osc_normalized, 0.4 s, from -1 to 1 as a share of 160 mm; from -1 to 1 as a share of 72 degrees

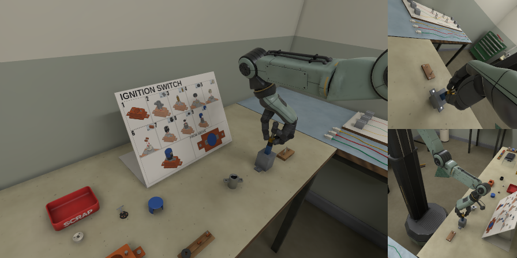R 588 -151 126, 5 4 -100, -85 -53 -6, 11, tips 20 42 148, 30 72 150, 8 71 149, -13 48 74. Base. Camera 320 458 508, 63 -58 -52, -65 -76 7

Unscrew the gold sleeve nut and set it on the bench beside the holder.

[-0.002, 0.004, 0.002, 0.000, -0.004, 0.493, 1.00, -0.002, 0.025, -0.007, 0.001, -0.017, -0.003, -0.006, -0.018, -0.005, 0.000, 0.010, -0.025, 0.000, 0.000, 0.000]
